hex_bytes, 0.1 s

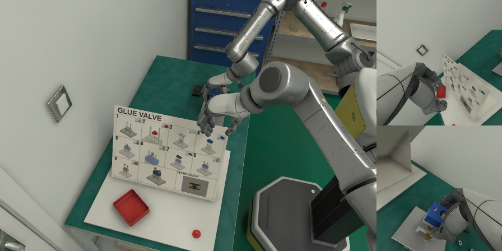R 131 845 857, -2 100 -8, -97 0 24, 37, tips 14 23 134, 25 76 135, 7 77 135, -12 76 131. L 96 550 453, 0 100 -1, 94 0 -35, 32, tips 14 -26 135, 25 -74 136, 6 -74 135, -11 -75 131. Base. Camera 963, 2 77 64, 100 -2 0

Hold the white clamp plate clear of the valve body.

80C801776800800800CA28008008008008008008008008008008008009217A48057ED808847C048047EF807800800800800811800800800800800800800
